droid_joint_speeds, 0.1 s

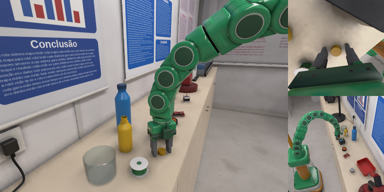R joints -1 11 -15 23 30 18 -137, 635 146 12, -1 0 -100, -69 -73 1, 51. Camera 464 627 404, 43 -85 -32, -90 -45 -1

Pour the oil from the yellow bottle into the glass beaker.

[0.00, 0.00, 0.00, 0.00, 0.00, 0.00, 0.00, 0.45]
